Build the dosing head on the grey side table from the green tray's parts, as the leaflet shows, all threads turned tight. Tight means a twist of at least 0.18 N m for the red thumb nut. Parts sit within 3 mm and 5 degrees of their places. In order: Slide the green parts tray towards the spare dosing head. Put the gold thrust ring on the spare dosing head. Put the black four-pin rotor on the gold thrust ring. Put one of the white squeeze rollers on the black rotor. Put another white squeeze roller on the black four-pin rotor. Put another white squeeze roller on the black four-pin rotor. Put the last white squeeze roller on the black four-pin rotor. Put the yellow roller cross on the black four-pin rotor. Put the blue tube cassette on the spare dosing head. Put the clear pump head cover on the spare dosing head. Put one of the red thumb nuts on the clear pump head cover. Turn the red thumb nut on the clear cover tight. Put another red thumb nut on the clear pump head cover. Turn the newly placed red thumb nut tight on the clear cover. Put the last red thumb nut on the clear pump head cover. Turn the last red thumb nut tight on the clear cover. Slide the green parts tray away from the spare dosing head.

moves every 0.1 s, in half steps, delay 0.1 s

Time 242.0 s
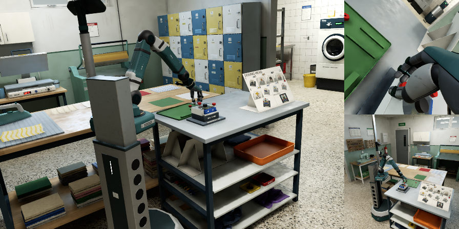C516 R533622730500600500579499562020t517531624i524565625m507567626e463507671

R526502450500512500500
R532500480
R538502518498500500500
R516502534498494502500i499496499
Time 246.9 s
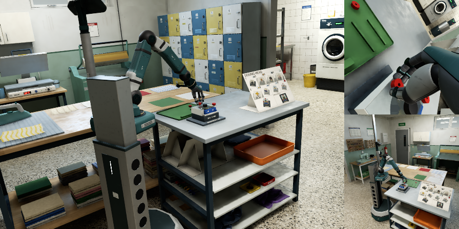C516 R536622728509599491568500573016t515530624i524560625m506562625e464508671

R502498498514526512500
R500498500510518508500
hold
hold
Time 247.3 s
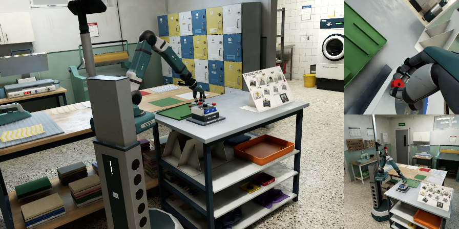C516 R536622728500600500580500560016t515530624i524559625m506562625e465508670

hold
R498500500506510504500
R500500500514522508500
R500498500518528510500
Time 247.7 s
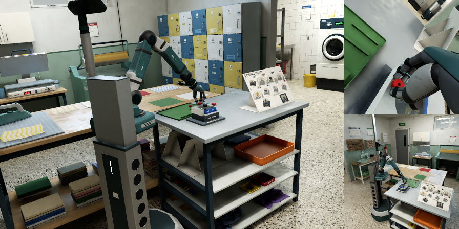C516 R536622728499600501582500558015t515530624i524559625m506562625e465508670

R500498500518528510500
R500500500518528510500
R498500500520530510500
R498500500522530508500
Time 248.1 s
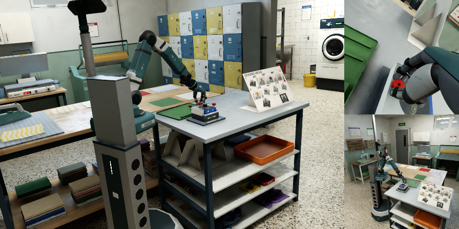C516 R537622728494599515591500540015t514530624i524559625m506562624e465508670

R498500500522528506500
R498500500514518504500
hold
hold
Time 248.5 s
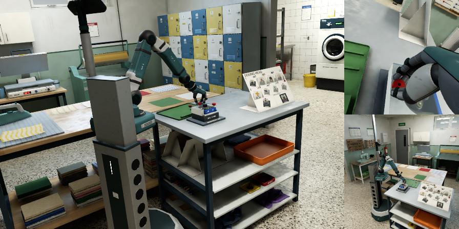C516 R537622728493595529597500523015t513531624i524559625m506563624e465507669

Rt505520494i498493497m500490497
Rt502507498i499498499m500496499
Rt500499500i500501500m500501500
Rt500497500i500503500m500503500
Rt500495500i500505500m500505500
Rt501494500i500509500m500507500
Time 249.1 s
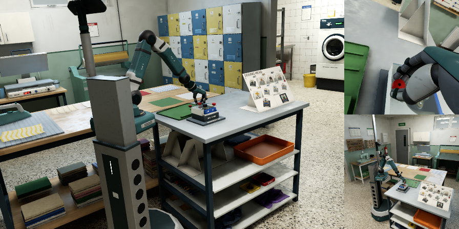C516 R537622728493595530597500523020t513528624i524561625m506565625e465507669

Rt502496500m500505500
Rt502499500m500501500
R500500502498498500500m500498500
R498500504494492498500
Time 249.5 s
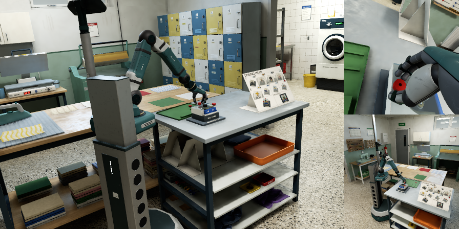C516 R536622729493595530597500523032t514524624i524569625m506571625e465507669

R496500506490484494500
R494500508486478492500
R494500510482474492500
R492500510482472492500
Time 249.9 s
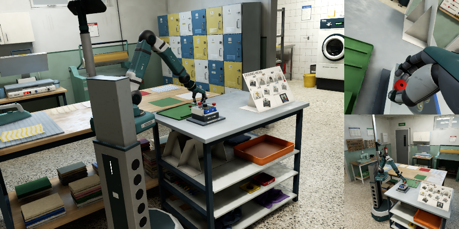C516 R536622729494597523595498533030t515524624i524569625m506569625e464507670

R488500510482472492500
R484498508484472492500
R484498506484474492500
R484500506486476494500
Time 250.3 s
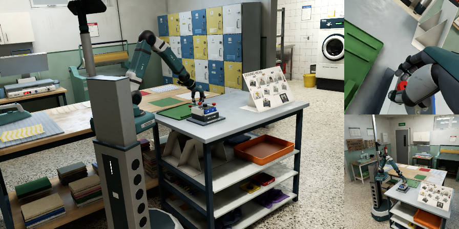C516 R534622731497600509586498551030t515524624i524569625m506569625e464507670

R486500506488478494500
R490500504492486496500
hold
hold
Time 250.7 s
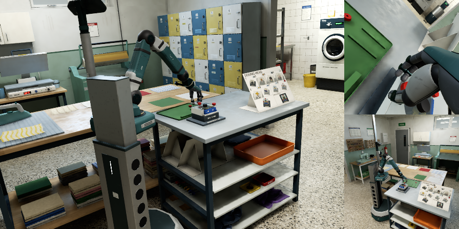C516 R531622731500600500577500563030t515524624i524569625m506569625e463507671

hold
Rt500504500i500496500m500496500
hold
Rt500501500i500501500m500501500
Rt501508498i499498499m500497499
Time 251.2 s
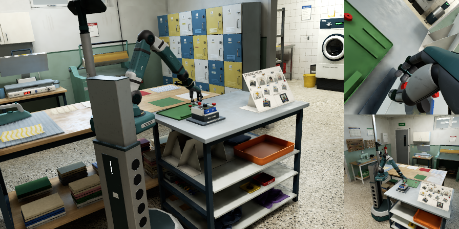C516 R531622731500600500577500563025t515527624i524567625m506566625e463507671

Rt500499500i500501500m500501500
Rt501507498i499496499m500496499
Rt501514496i499493499m500493498
Rt502520494i499490498m500490497
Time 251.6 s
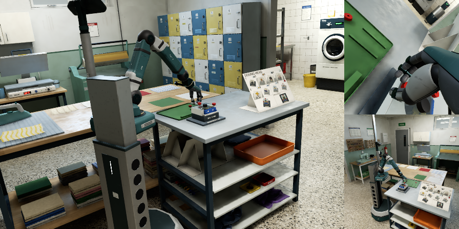C516 R531622731500600500577500563021t515530623i524566625m506566624e463507671

Rt501514495
Rt499487504i501505502m500504502
R508500490500502500500t498482506m500507503
R526498476500508500500m500507503
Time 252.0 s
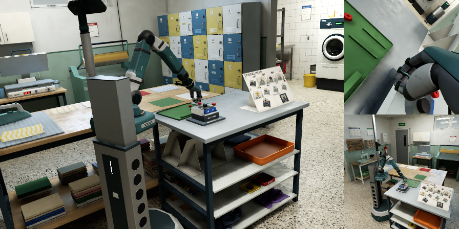C516 R531622732500600500577500563001t517544620i523559624m507560623e463507671

R536500460500512500500m499505501
R532502444500514500500
R530500460500510500500m499497499
R538500498m500497499
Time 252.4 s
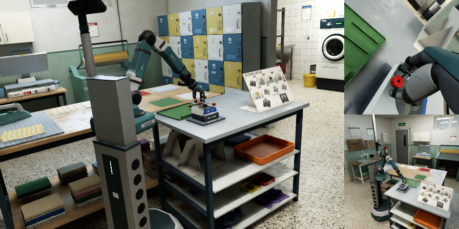C516 R536622726500600500581500558026t515529625i526571627m506569626e464507669

R530500528500498500500i498493498m500497499
R498502534500494500500i500497499
R474500534500490500500i500499500
R472500546500490500500t506504499i500501500
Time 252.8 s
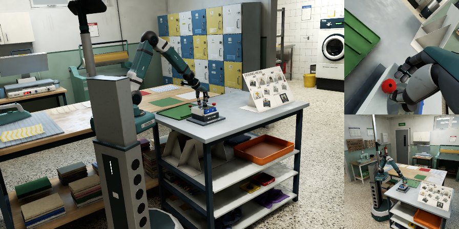C516 R541622728500600500582500558025t509525625i523564625m506566625e467509671

R472500540500490500500t510506499
R460500512t516511499i500501500
R470500480502500500500t511512498
R504498460502508500500t501502500
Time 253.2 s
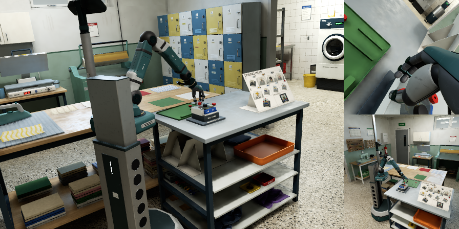C516 R534622733500600499577500563023t516527624i523565625m506566625e465508672

R528500456500512500500t497499501
R528502448500514502500t496497501m500496499
R528500462500510500500m500494499
R538500498i499495499
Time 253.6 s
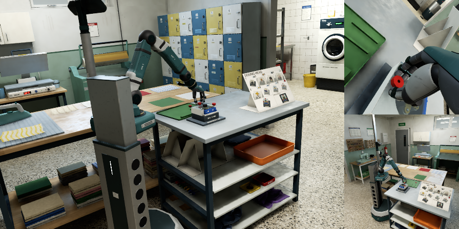C516 R536622726500600500582500558025t516529624i525570626m506567626e464507669

R530500528498498500500i499493499m500499500
R498502534498492500500i500498500m500501500
R472498534500490500500
R472500546502490500500t506504500
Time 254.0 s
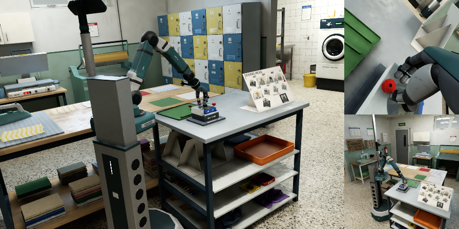C516 R541622728500600500581501558024t510525624i524564625m506564625e467509671

R482500548502492500500t512505500
R494500532t514511500
R500500510500498500500t507510499
Rt500502500
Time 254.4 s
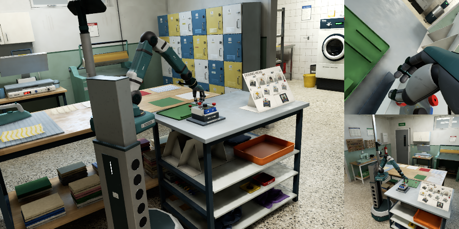C516 R537622735500600500578500563023t516527625i524565625m506565625e466509673

Rt497499500
R498500498498496498500t497494500i500505500m500504500
R498500494496490494500
R494498488492484490500
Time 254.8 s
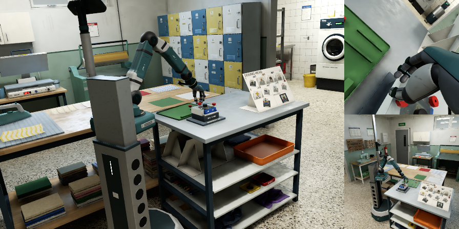C516 R537622735500600499577500564022t516528624i524566625m506566625e466509673

R492500486490478488500i500501500
R492500484488476486500
R494500486486474484500
R498500486486474484500t499499500
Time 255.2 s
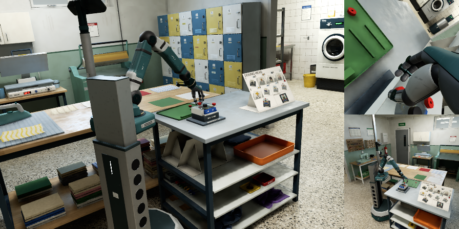C516 R536622732510599493567499574029t516525624i524569625m506569625e465508672

R500500488488476484500
R502500488488480486500
R502500490490484488500
R500502494494488492500
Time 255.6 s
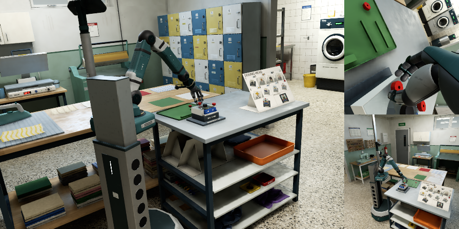C516 R536622729523597487554499584030t515524624i524569625m506569625e463507671

hold
R500500500
hold
hold
Rt500505500i500495500m500495500
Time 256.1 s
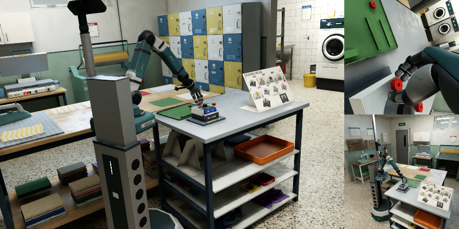C516 R536622728527595485549500587030t515524624i524569625m506569625e463507671

hold
Rt500505500i500495500m500495500
Rt500504500i500495500m500495500
Rt500499500i500495500m500499500
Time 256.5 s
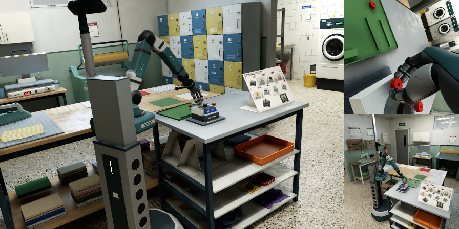C516 R536622728527595485549500587021t515528625i524564625m506565626e463507671

Ri500494500
Rt500507498i499498499m500496498
Rt501517496i498495498m499492497
Rt502521494i498493497m499490496
Rt502519494i499492497
R502498500502506504500i499491497
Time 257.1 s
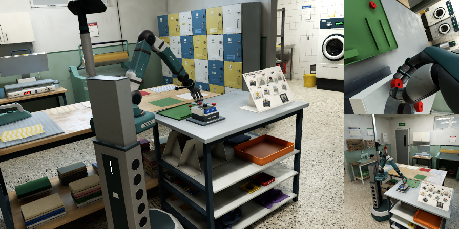C516 R536622728527595485549500587017t515530624i524561625m506563625e463507671

R504498498506518512500
R504498498510526518500t502519494m500490496
R504498498512528518500t503520494i498491497
R504498498514530516500t504523492i498490496m500488495
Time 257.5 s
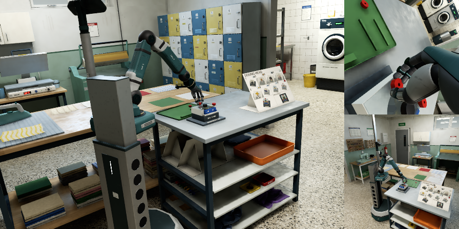C516 R536622728516598488560500580017t513530624i524561625m506563625e464507671

R504498498514530516500t506525491i498489496m500487495
R504498496514530514500t507526491
R504498496516530514500
R502498496512524510500t509526490
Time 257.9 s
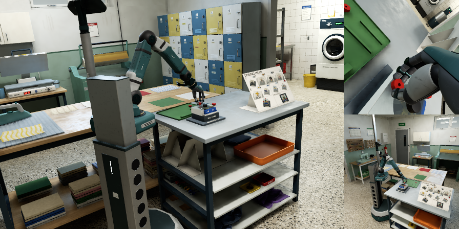C516 R536622728504600496575500566016t510530624i525560625m507563625e465508671

hold
Rt512526490
hold
hold
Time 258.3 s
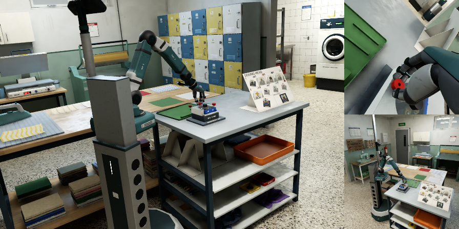C516 R536622728500600500580500560016t509531624i525560625m507563625e465508670

R502498498506512504500t513526491i497489496m498486494
R502498498512522508500
R502500498516528510500t514526490
R502500498518528510500
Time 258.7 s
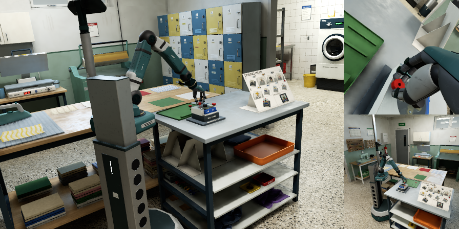C516 R536622728497600505585500553016t510530624i524560625m506563625e465508670

R502500496518528510500
R502500494518526508500t505524491
R502500494518526508500
R502500494518526508500
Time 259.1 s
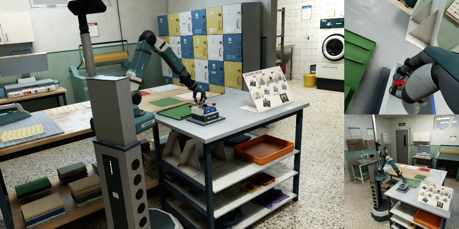C516 R536622729493598519593499536014t517532624i524558625m505564625e465507670

R502500494512518506500
hold
hold
R500500500500500500500t505524491i498492497m500485494
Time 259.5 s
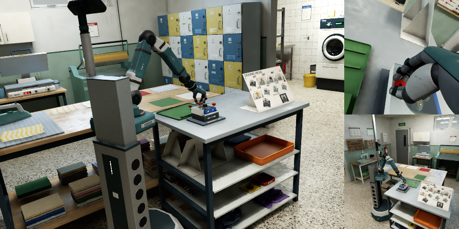C516 R536622729493596526596500526014t517532624i524557624m506564625e465507669

hold
Rt497517493m500485494
Rt495514494m499485494
Rt494512495i499492497m499486495
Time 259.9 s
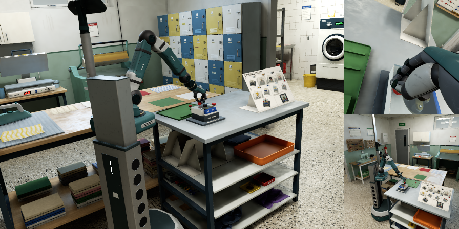C516 R537621729493596527596500526000t524544620i523555624m506562625e465507669

hold
Rt495512495
Rt494505498i499498499m500491496
Rt492491502i500508501m500501499
Rt491481504i501514502m501507500
Rt491479504i501513501m501508500
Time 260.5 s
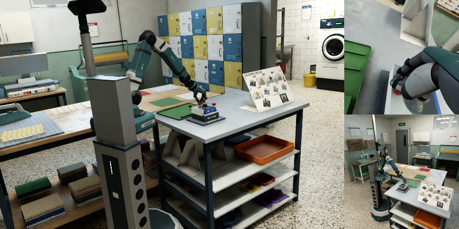C516 R537621729493596527597500526002t524543620i523559624m506563625e465507669

R496504494t489476504
Rt490481502i500503500
Rt497494500
Rt501502500m500499500
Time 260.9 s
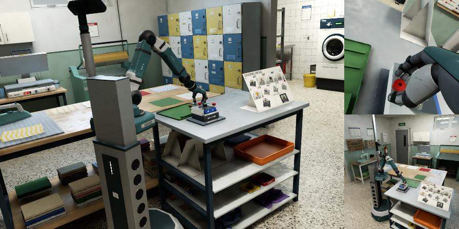C516 R536622729493596527597500526036t512519625i524569625m507570625e465507669

Rt503505500
Rt502504500
hold
hold
R500486502i500501500m500501500
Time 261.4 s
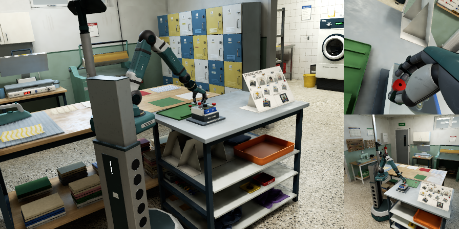C516 R536622729493596526596500526031t515523624i524570625m507569625e465507669

R502474508
R504474532500496500500
R504490558500490500500
R503508584500488500500
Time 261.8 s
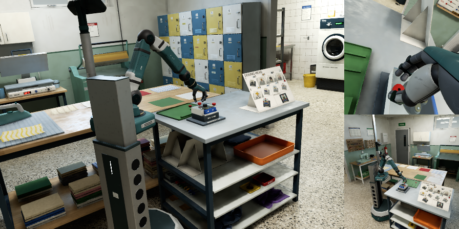C516 R537618731492596527596500528032t515524624i524570625m507570625e463507669

R501518598502486500500
R495524604502486500500
R491526606502484500500
R487526606502484500500
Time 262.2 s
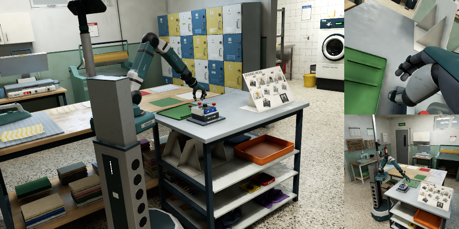C516 R537621750489596526593500537032t515524624i524571625m507570625e468512678

R483526604502486500500
R479526604502486500500
R475526602502486500500
R475524596502488500500
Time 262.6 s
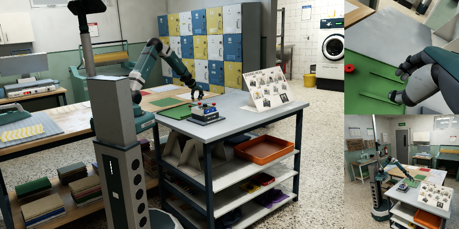C516 R533626771486596525588501547032t515524624i524571625m507570625e472520690

R473520588502488500500
R474516574502490500500
R476514560502492500500
R482512544502494500500
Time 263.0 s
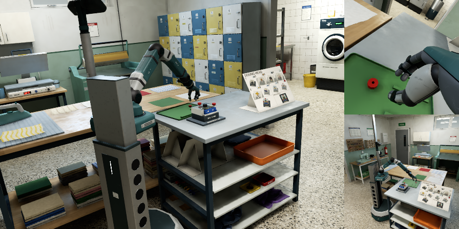C516 R528630789484596524584501554032t515524624i524571625m507570625e473528700

R486508532502496500500
R492504518
hold
hold
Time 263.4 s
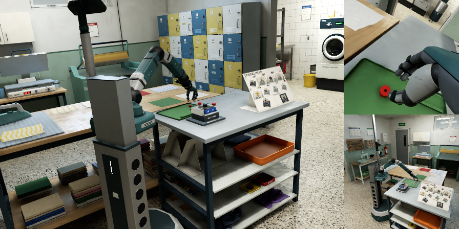C516 R525632796483595524582500557032t515524624i524571625m507570625e473532704

hold
R496516504500498500500
R492532510
R490540512500498500500
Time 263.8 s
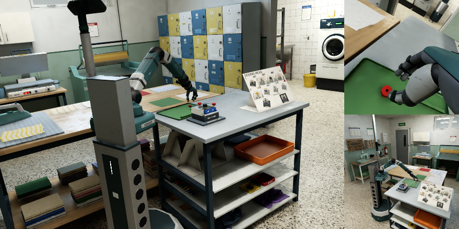C516 R525634797483595524582500557032t515524624i524571625m507570625e473533705

R492538510
R494534504
R498528502
R500524500
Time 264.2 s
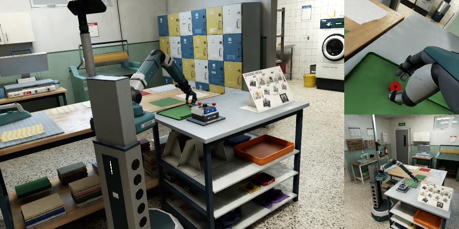C516 R523642799482595524581500558032t515524624i524571625m507570625e474537708

R500518500
hold
hold
R500500500
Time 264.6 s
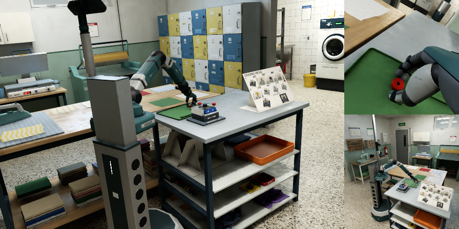C516 R523645799482595524581500558032t515524624i524571625m507570625e474539709

hold
Rt500505500i500495500m500495500
hold
Rt500505500i500495500m500495500
Rt500504500i500495500m500495500
Rt500504500i500495500m500495500
